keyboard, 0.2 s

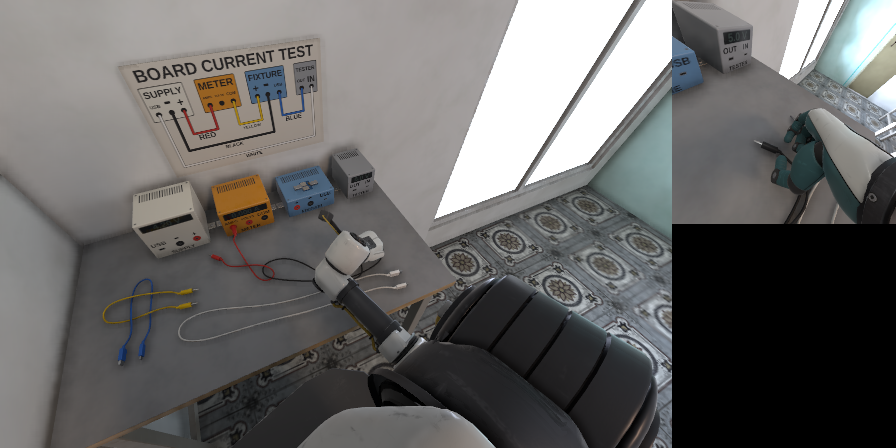R 60 666 475, -20 95 26, 79 0 62, 12, tips 18 28 107, 18 66 108, 6 43 74, -10 40 66, -21 39 59. Base. Head -40 49. Camera 685, 0 75 66, 100 0 0

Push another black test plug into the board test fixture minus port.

> a5 f8 w6 q1
